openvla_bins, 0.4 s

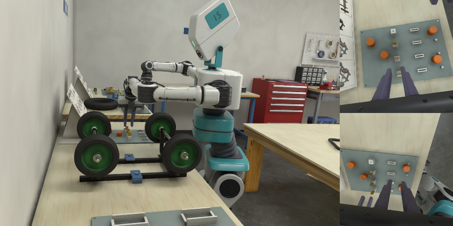R -146 -34 1826, -1 100 -8, 97 3 23, 27. L -231 61 1661, -15 86 49, 96 1 28, 27. Base. Camera 533, 8 -97 -22

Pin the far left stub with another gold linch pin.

128 128 128 128 128 128 53 126 135 156 128 128 127 53 128 128 128
